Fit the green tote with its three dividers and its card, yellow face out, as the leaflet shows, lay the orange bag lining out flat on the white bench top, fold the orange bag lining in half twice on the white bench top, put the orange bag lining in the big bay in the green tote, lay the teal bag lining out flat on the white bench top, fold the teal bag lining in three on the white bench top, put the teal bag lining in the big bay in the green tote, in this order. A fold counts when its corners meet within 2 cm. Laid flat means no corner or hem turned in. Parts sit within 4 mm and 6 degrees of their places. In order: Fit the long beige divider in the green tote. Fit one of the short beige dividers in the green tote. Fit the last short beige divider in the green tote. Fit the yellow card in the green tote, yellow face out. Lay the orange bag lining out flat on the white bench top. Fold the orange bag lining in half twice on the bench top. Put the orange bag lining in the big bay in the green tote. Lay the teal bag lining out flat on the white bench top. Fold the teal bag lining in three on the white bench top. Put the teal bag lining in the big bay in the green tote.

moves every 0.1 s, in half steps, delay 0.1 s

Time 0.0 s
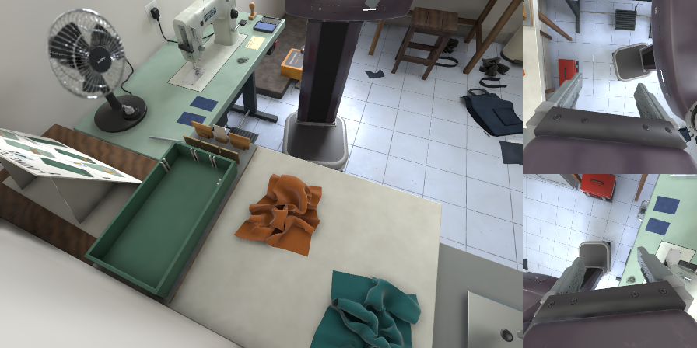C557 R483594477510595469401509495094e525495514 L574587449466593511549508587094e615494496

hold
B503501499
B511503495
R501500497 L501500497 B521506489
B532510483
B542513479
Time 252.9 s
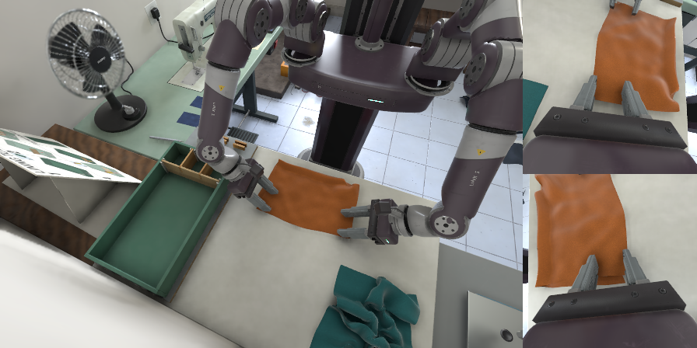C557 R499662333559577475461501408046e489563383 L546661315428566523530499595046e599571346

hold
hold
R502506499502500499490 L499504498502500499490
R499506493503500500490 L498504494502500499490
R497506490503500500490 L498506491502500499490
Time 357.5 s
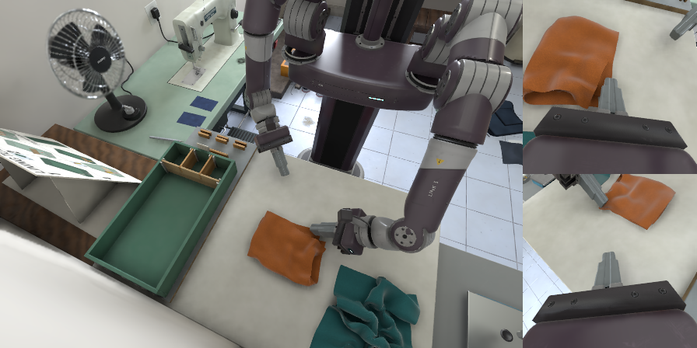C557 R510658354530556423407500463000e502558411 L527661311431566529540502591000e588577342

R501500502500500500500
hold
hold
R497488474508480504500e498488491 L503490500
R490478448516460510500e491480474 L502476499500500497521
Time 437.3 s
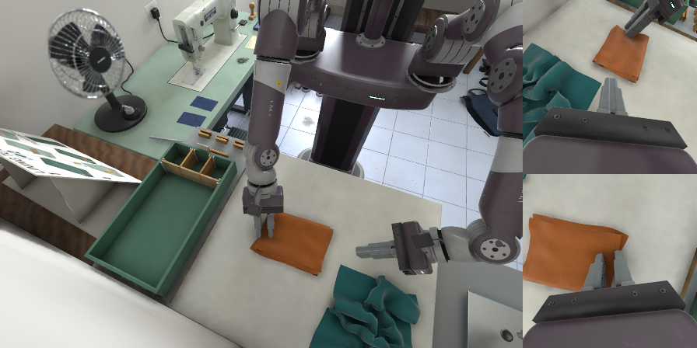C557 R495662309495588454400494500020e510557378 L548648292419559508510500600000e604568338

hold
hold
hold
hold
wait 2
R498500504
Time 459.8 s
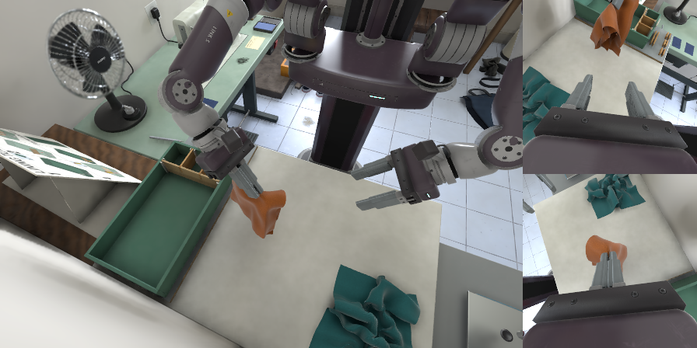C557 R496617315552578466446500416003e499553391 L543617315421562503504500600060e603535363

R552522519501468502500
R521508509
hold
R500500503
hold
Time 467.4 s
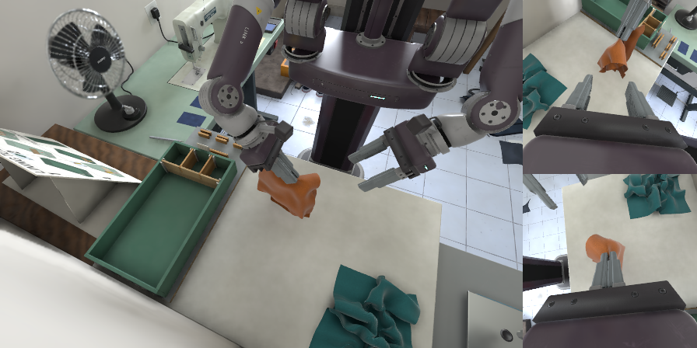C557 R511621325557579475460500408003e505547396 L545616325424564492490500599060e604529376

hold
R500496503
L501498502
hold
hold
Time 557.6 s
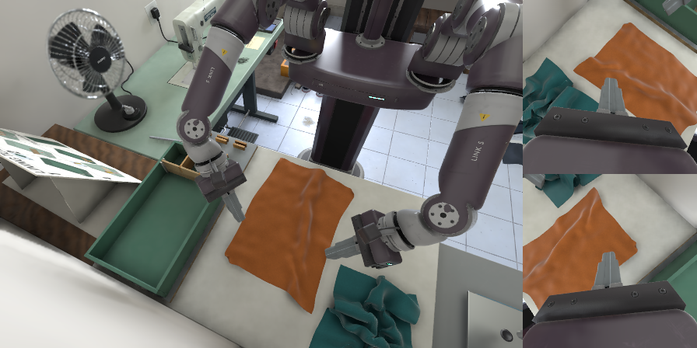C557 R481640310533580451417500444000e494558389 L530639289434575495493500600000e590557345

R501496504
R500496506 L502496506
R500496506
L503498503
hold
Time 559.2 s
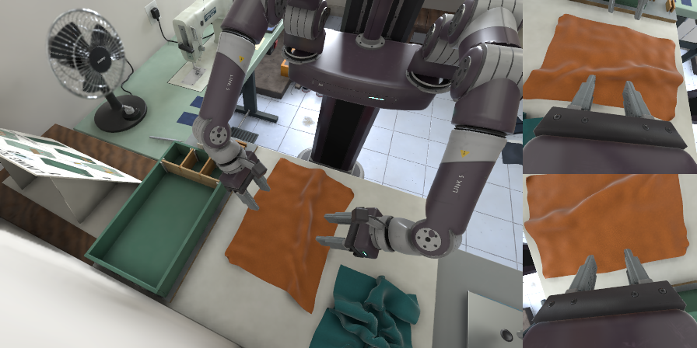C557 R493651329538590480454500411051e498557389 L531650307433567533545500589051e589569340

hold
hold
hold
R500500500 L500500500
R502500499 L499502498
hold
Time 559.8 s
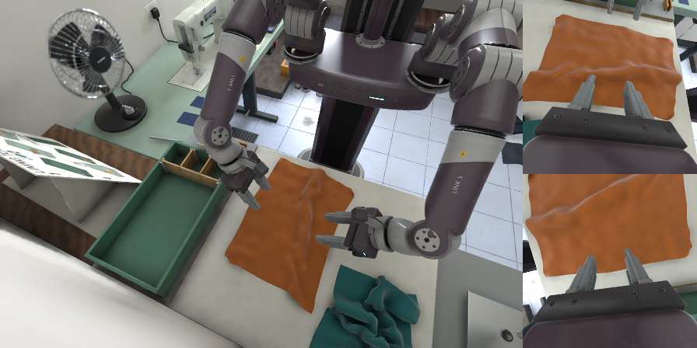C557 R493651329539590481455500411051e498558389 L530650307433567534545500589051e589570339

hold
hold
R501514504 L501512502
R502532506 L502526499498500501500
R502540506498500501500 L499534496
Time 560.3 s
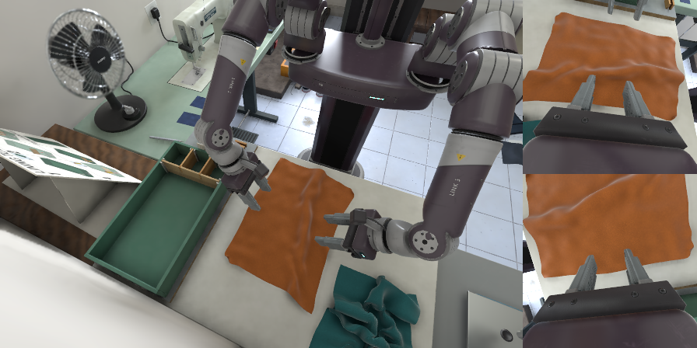C557 R493654330539590481455500411051e497560388 L530653307433567533545500589051e589572339

R502538506 L499536496497500500500
R501538504 L500536500
R501534504 L501532502
R500520503 L501520502
L501506502
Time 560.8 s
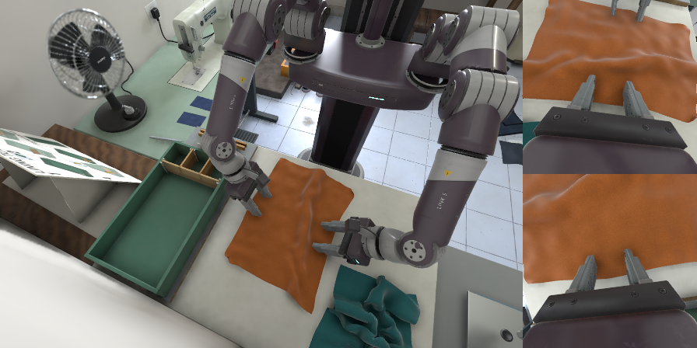C557 R493663330538590480455499411051e496565387 L530661306433567533545501589051e589579337

hold
hold
R501504502500500500490 L501504502500500500490
R501504502500500500490 L503504503500500503490
R501504502500500500490 L501504502498500501490
R501504502501500502490 L500504500499500498490
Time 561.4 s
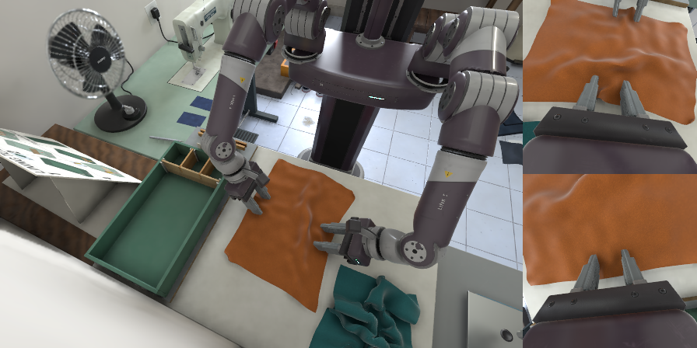C557 R493663330539590480455499411041e496565386 L530661306432566533545501589041e589579337

R501504502500500500490 L500504500499500498490
R501504502500500500490 L501504502499500498490
R501504502500500500490 L501504502499500498490
R501504502500500500490 L501504502499500498490
R501504502500500500492 L500502503499500498493
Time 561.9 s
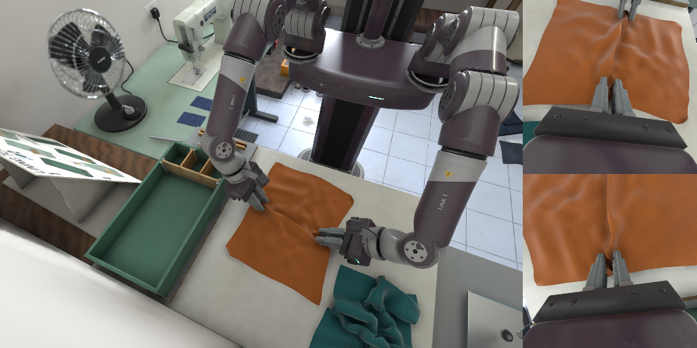C557 R493663330538590480455499411012e496565386 L530661306433566533545501589012e589579337

R501502502500500500494 L500502503500500500494
L500500503
hold
R503500503
hold
hold
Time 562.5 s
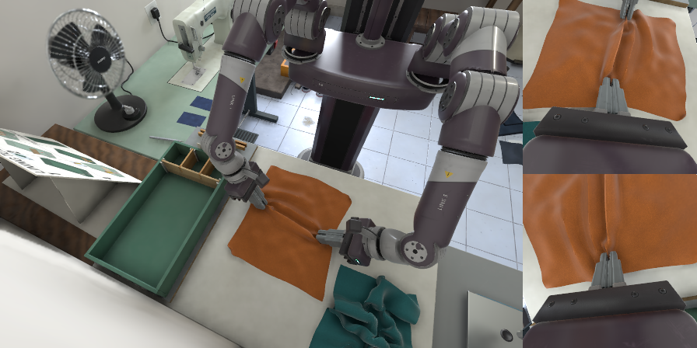C557 R493663330538590480455499411004e496565387 L530661306433566533545501589003e589579337

hold
R500476503 L506474500
R496450501500498500500 L510448499499498498500
R493422495 L510424497
R494408490501496502500 L507410496499496498500
R492400481501496502500 L506400492500496500500
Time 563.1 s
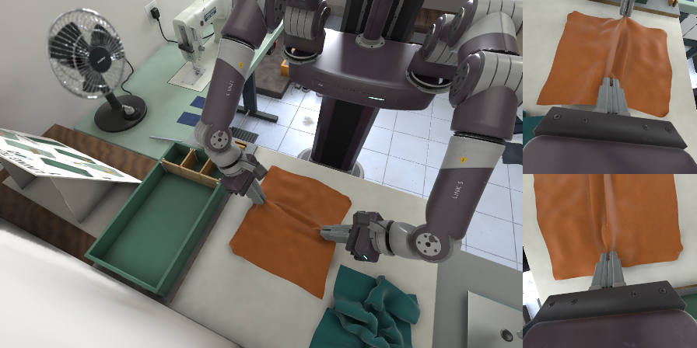C557 R492649329538590480456499410004e498557389 L532647305433567531543502590003e591568340

R491396476500496500500 L506396492500496500500
R493398477500496500495 L505396491
R493400480502496499500 L502398490500498500500
R495404481 L501404492
R494414484500498500500 L499412493
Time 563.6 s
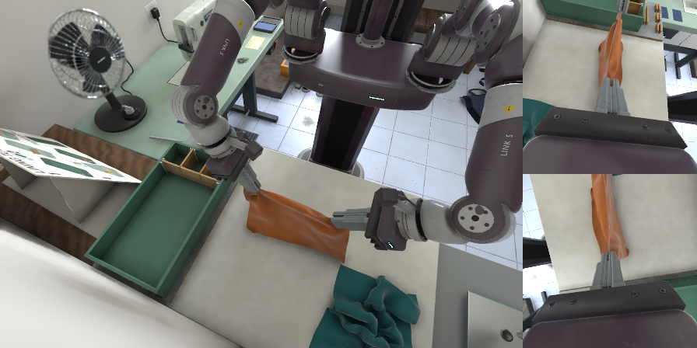C557 R489623323539590482459499409002e499548390 L533621303432567529541502591003e593553345

R499446490 L500446497
R500478497 L500478500
hold
hold
hold
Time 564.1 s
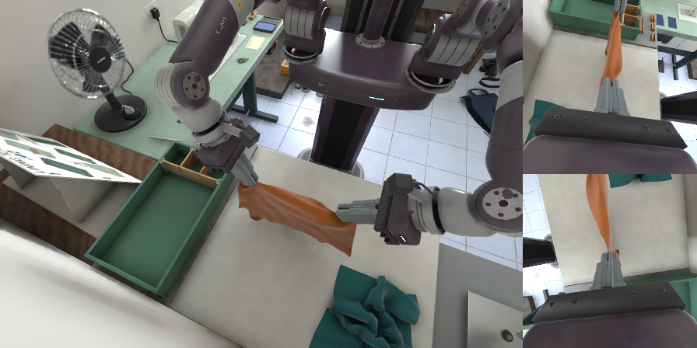C557 R489616321539590482459499409002e499547390 L532614302432567529541502591003e594551346

L503498503500498500500
hold
R501500504
hold
hold
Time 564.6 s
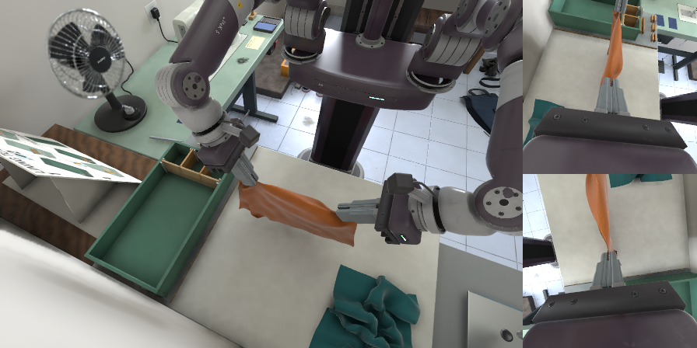C557 R489616321539590482459499409002e499547390 L533614302432567529540502592003e594550346

hold
hold
hold
hold
hold
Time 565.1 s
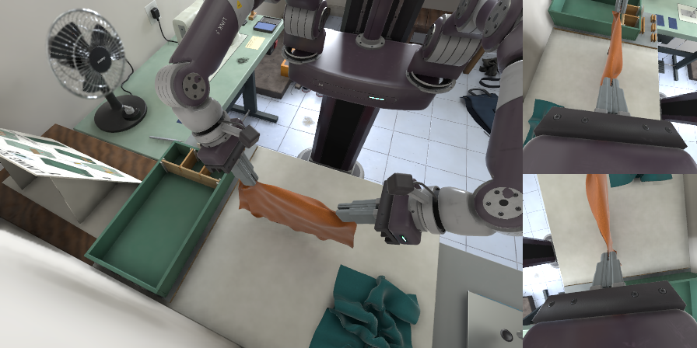C557 R489616321539590482459499409002e499547390 L533614302432567529540502592003e594550346

hold
hold
hold
hold
hold
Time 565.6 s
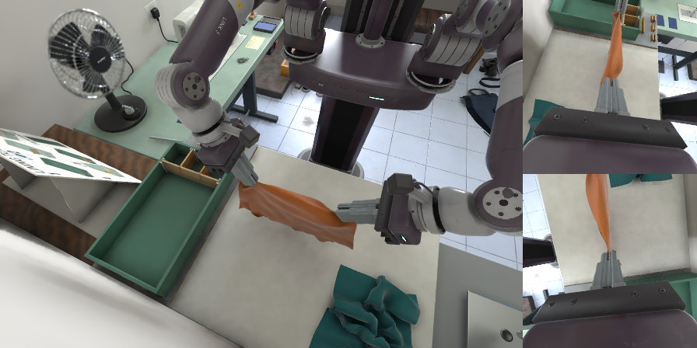C557 R489616321539590482459499409002e499547390 L533614302432567529540502592003e594550346

hold
hold
hold
hold
hold
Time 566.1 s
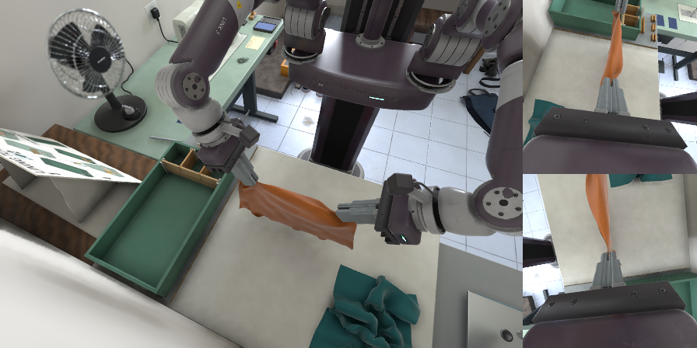C557 R489616321539590482459499409002e499547390 L533614302432567529540502592003e594550346

hold
hold
R512528527 L512528527
R523558552 L524560553
R530572569e516496534 L531574571
R531574574 L533576574500502500500e507498515
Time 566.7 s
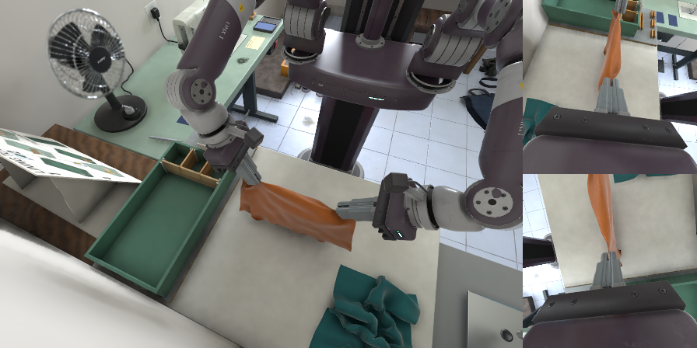C557 R492624328539590482459499409002e501545395 L535622309431567529540502592003e596549350

R532578575e505494512 L533578574e508502509
R529576572 L531576571
R530578569 L530578569
R527568566 L530570566
R526564562 L529564562
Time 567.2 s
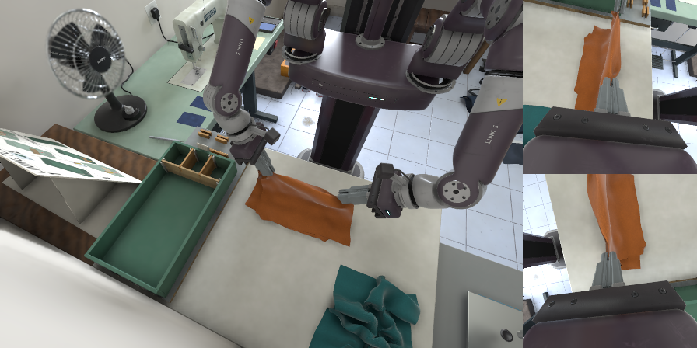C557 R500645346539590482459499409002e503545400 L543643327431567529540502592003e597552352

R525560558 L526560559
R523552552 L523552552
R519540544500500500518 L519542544500500500518
R514524535 L517526536
R512510529500498500518 L514510530502500499527
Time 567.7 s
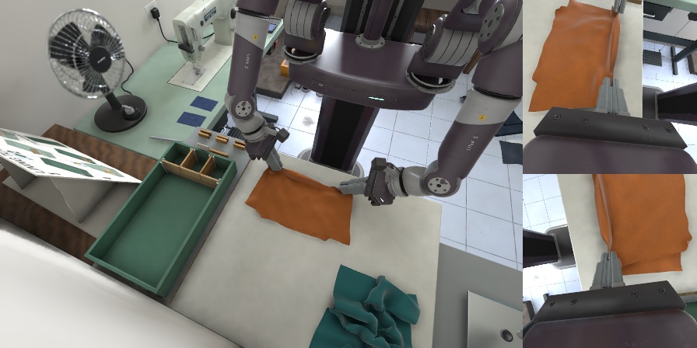C557 R506659359539590482459499409020e503548402 L549657340431567529540502592019e599557352

R516502534 L516502534
R518496540 L517494538
R512472529 L513472531
R503450510 L505450509
R488446476500500497500 L492448472
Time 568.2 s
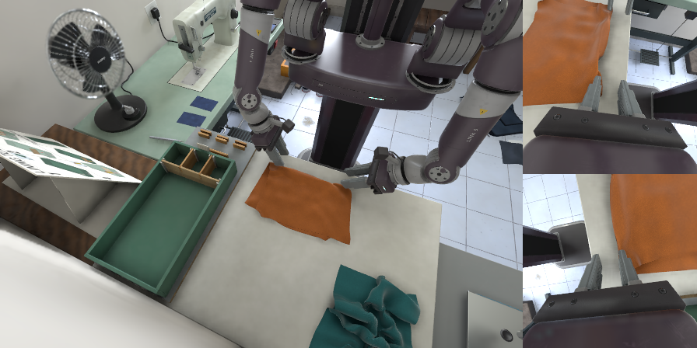C557 R509656367539590482460499408032e505543408 L553655348431567529540501592032e601551357

R472456445500500494500 L483458439500502497503
R458466423499500493500 L476468416
R453470414499500493503 L474472407500500497500
R455470412496500493500 L474474404499498496500
R459470420496500493500 L475474411
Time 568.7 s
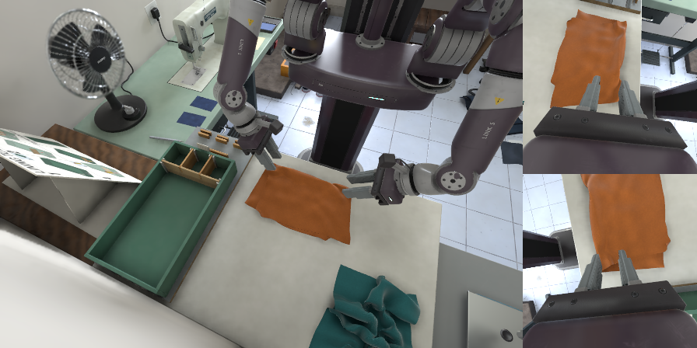C557 R500646350543588482460501408035e500545400 L548645329433568530541500591035e598551351

R474480451 L485482445
hold
hold
hold
R500498500
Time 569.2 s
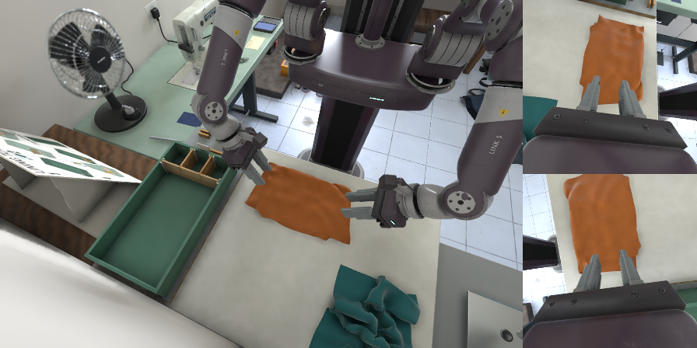C557 R495643342546587480460500408035e498548397 L545642319434569529540500592035e598553349

hold
R500500500
hold
hold
hold
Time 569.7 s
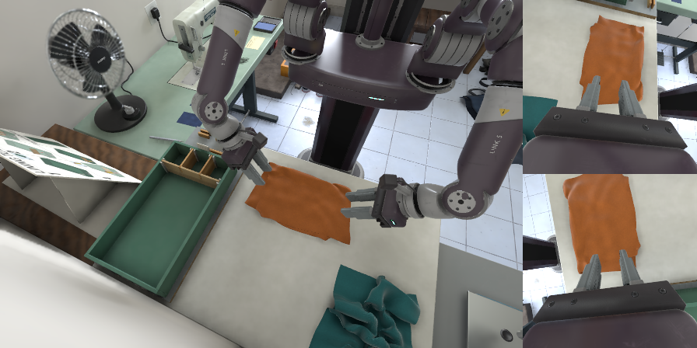C557 R495643341546587480460500408035e498548397 L545642319434569529540500592035e598553349

Re509516511
hold
Re506510508
R502508493503514503494
R505522478506538508500
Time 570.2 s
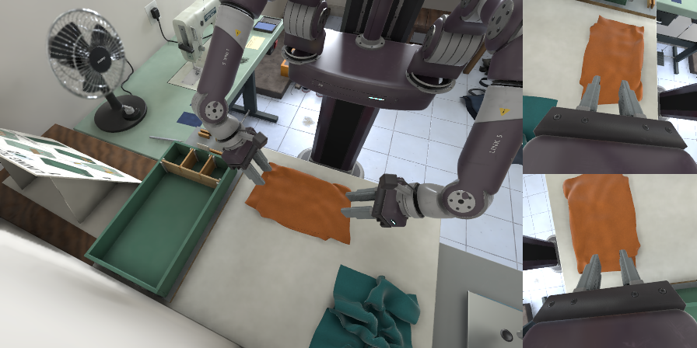C557 R495643341545587480459500409034e499549398 L545642319434569529540500592035e598553349

R509536467509556511493
R508538462510562512500
R508538462509562514494
R506538464509562514500
R505536469507556512497
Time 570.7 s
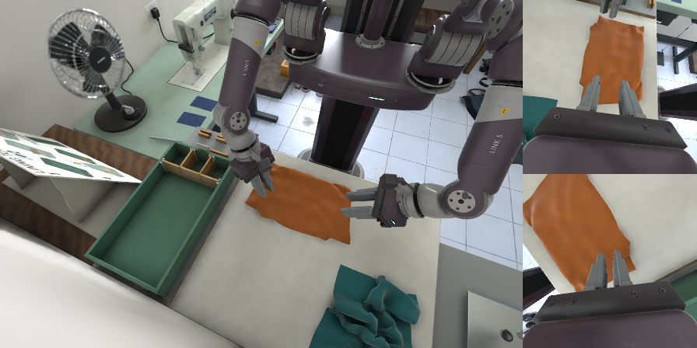C557 R497653332524593471420502440016e505551392 L545642319434569529540500592035e598553349

R505536478506544510500
R504534486504528507500
R500530494
R500522500
R500510503
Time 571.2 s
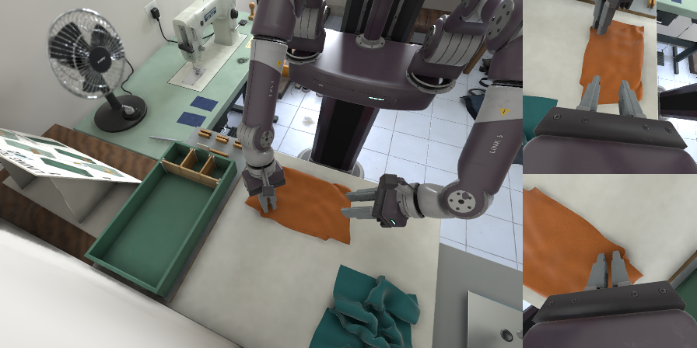C557 R497662327510595471407499464013e508555387 L545642319434569529540500592035e598553349

hold
hold
hold
R497502500500502500507
R494502500500502500514
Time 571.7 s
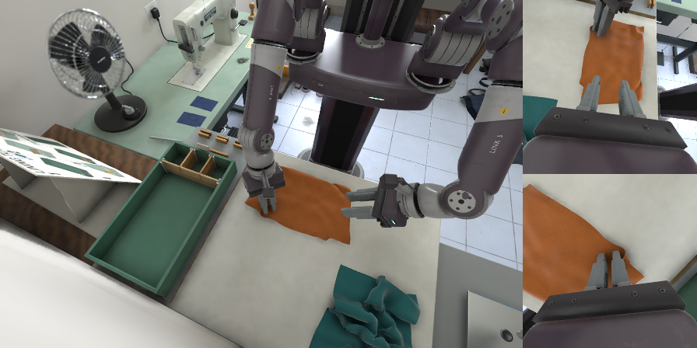C557 R497663327510595470407498464020e508555387 L545642319434569529540500592035e598553349

R492502499
R492502499500500500507
R492502499
R492502499500500500507
R492502499
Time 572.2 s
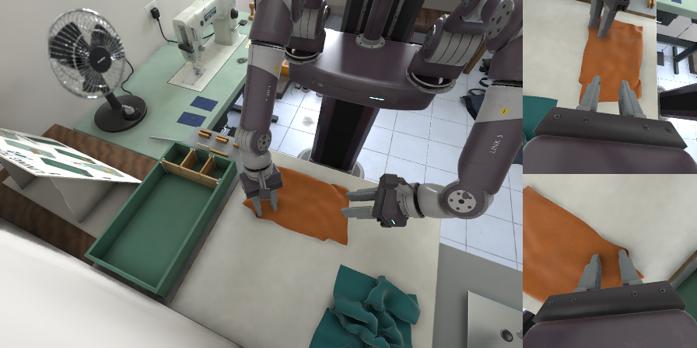C557 R495663326509595470407498465041e507556387 L545642319434569529540500592035e598553349

R492502499500498500508
R490502498
R490502498500500500508
R492502499
R493502498
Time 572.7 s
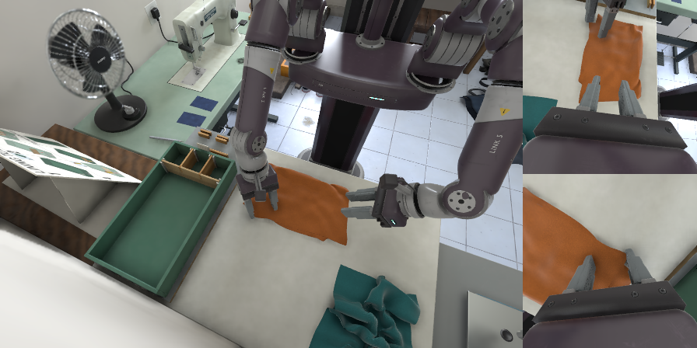C557 R493663326510595471407499464057e505557386 L545642319434569529540500592035e598553349

R494502500
hold
hold
R500502503498500501497
R498502501498500501490
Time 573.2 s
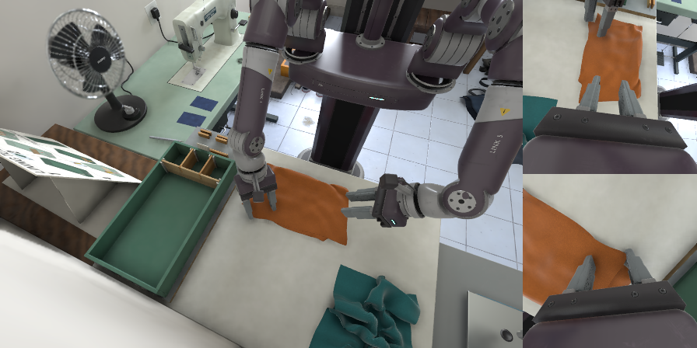C557 R492663325510595470407499464054e505557386 L545642319434569529540500592035e598553349

R498502501501500502505
R500502500501500502509
R501502502
hold
hold
R500476503496492498500
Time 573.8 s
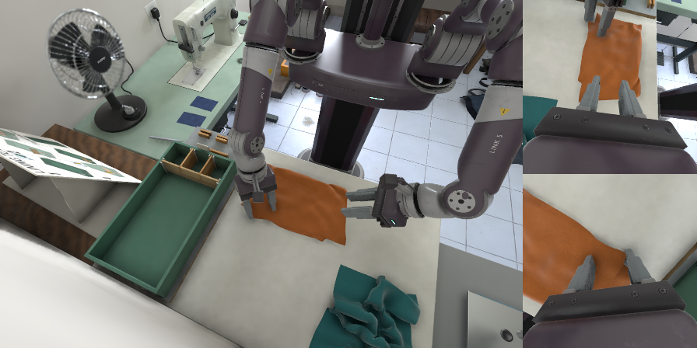C557 R492663325510595471407499464056e505557386 L545642319434569529540500592035e598553349

R498450507495482497500
R492436512489468493500
R490442516487458490500
R493464511488468492500
R497486505
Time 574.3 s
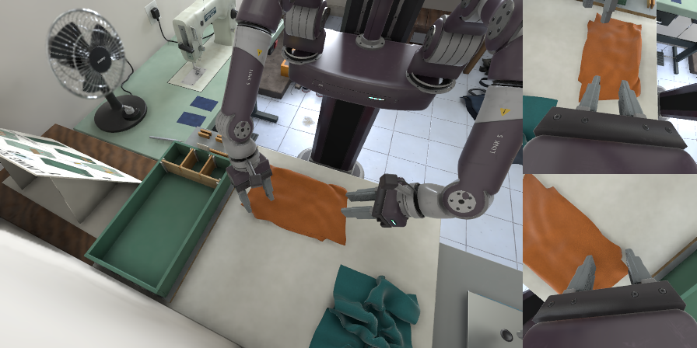C557 R491651328522592467418499443056e502552393 L545642319434569529540500592035e598553349

hold
hold
R509514495507516502469
R517530489512532505460
R521538488514536507460
